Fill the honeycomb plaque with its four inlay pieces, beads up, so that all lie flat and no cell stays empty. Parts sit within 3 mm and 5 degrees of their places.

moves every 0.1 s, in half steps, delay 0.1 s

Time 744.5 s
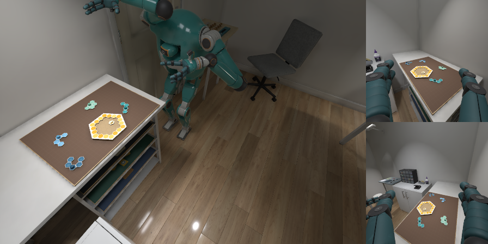C550 R409580484493508401400503507126t500425646i512574647m488574647e482582512 L490625434408508462462503592126t500575645i512426647m488426647e601667471

hold
B501501501
B503504504
B507507508
B511511513
B514516517
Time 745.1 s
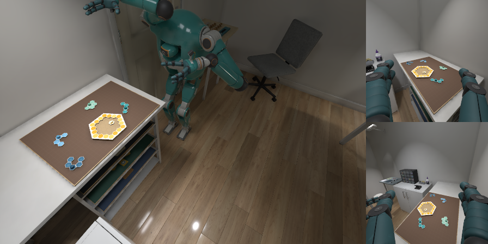C550 R411579480495508400400503506126t500425646i512574647m488574647e484582508 L493625431409508460460503592126t500575645i512426647m488426647e604667469

B517519521
B520522525
B523526528
B526529531
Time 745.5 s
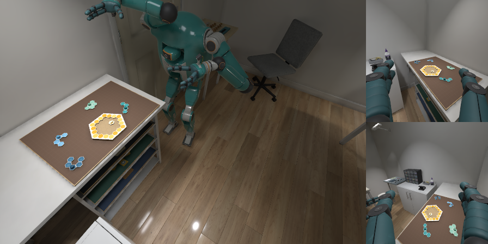C550 R420579462501508400400504499126t500425646i512574647m488574647e491582494 L505625419411508454454503589126t500575645i512426647m488426647e614667464

B528531534
B529533537
B531536539
B533538541
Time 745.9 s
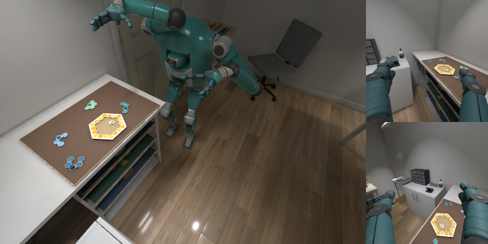C550 R434580439510508401401504490126t500425646i512574647m488574647e501582480 L522625404416508447447503584126t500575645i512426647m488426647e625667460

B534539543
B534539544
B535540544
B535541544
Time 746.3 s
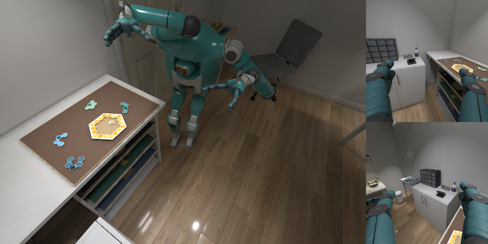C550 R460580406524508403403504476126t500425646i512574647m488574647e523582453 L552625384424508435435503576126t500575645i512426647m488426647e648667454

B535541544
B535540544
B534538543
B533537541
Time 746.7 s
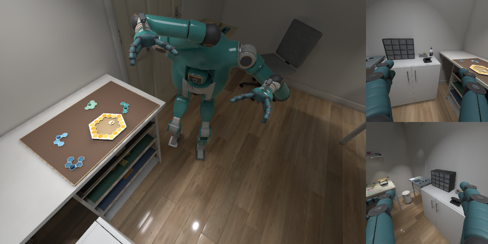C550 R485580382535508407406503465126t500425646i512574647m488574647e539582439 L579625371432508427427503568126t500575645i512426647m488426647e664667451

B531536539
B529534536
B527531534
B525528531
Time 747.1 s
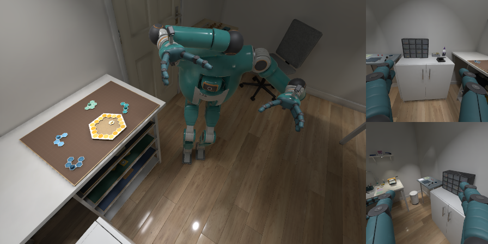C550 R516580359547508412412503453126t500425646i512574647m488574647e564582421 L611625360443508419418503558126t500575645i512426647m488426647e686667451

B523525528
B520522525
B517519521
B514515517
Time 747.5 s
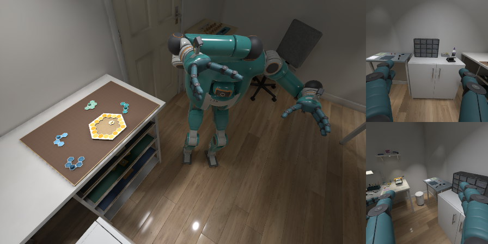C550 R536580347554508416416503446126t500425646i512574647m488574647e578583413 L631625356449508414414503551126t500575645i512426647m488426647e697667452

B511511513
B507508509
B504504504
hold
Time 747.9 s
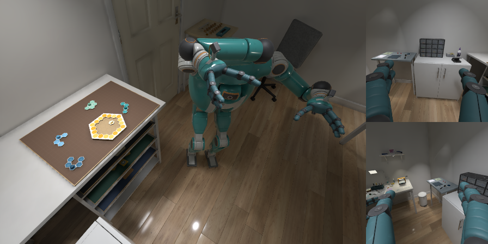C550 R545580342557508418418503443126t500425646i512574647m488574647e583582410 L639625354452508412412503548126t500575645i512426647m488426647e701667453

hold
hold
hold
hold
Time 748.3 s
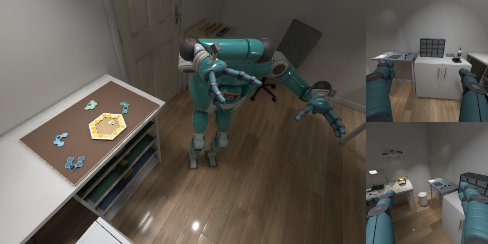C550 R545580342557508418418504443126t500425646i512574647m488574647e583582410 L639625354452508412412503548126t500575645i512426647m488426647e701667453

hold
hold
R489504495502504500500t500505500i500495500m500495500
R476510488503508503500t500512500i500488500m500488500
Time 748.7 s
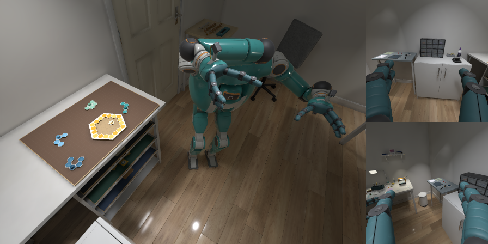C550 R545580342557508418418503443126t500425646i512574647m488574647e583582410 L639625354452508412412503548126t500575645i512426647m488426647e701667453

R458518479505514505500t500511500i500489500m500489500
R439526472507520506500t500510499i500490499m500490499
R422534464508526508500t500507499i500490499m500490499
R409538459510530509500t500506500i500489500m500489500e471504452
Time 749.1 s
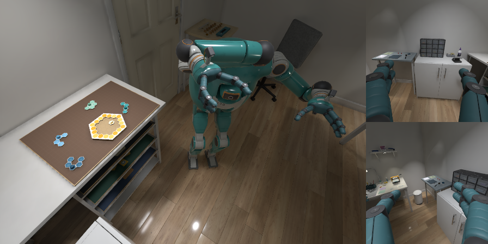C550 R534584337546514412412503453102t500439646i512559647m488559647e579583402 L639625354452508412412503548126t500575645i512426647m488426647e701667453

R405542460512532509500t500506500i500488500m500488500e470502455
R404542462513532507500t500507500i500487500m500487500
R406542464513534507500t500508500i500488500m500488500
R405544466515534508500t500508500i500488500m500488500
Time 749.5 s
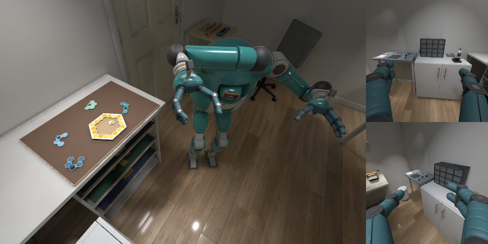C550 R516592330527523407404500472083t500446646i512546647m488546647e574584394 L639625354452508412412503548126t500575645i512426647m488426647e702667453

R405544468515536508500t500508500i500488500m500488500
R404544470515536506500t500509500i500488500m500488500e474522463
R404546472516536504500t500509500i500488500m500488500e471518466
R403546476516536504500t500511500i500488500m500488500
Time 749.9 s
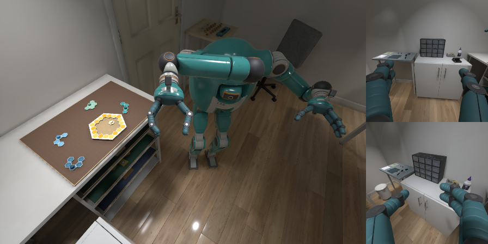C550 R495602323502534406400497497059t500456646i512532647m488532647e568589385 L639625354452508412412503548126t500575645i512426647m488426647e702667453

R402548478516538502500t500512500i500488500m500488500
R404550480518540502500t500512500i500495500m500495500
R403548482518540502500t500512500i500495500m500495500
R402550486518538500500t500512500
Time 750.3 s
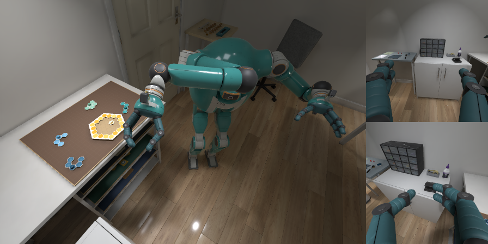C550 R473613318476546414403493524032t500470646i512519647m488519647e561595377 L639625354452508412412503548126t500575645i512426647m488426647e701667453

R403552491517540498500t500504499i500495499m500495499e458522469
R403552492517540498500t500512495i500488496m500488496
R404552497519540497500t500503499i500498499m500498499
R403554501520542495500t500510497i500495498m500495498
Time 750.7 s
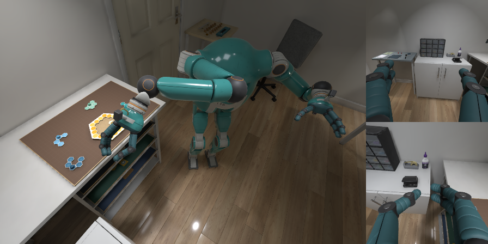C550 R448626316451558434415488552010t500483643i512511645m488511645e548601368 L639625354452508412412503548126t500575645i512426647m488426647e702667453

R406554506518542494500t500498503i500506502m500506502
R409554508516540494500
R413552511514540493500
R416552514515538491500
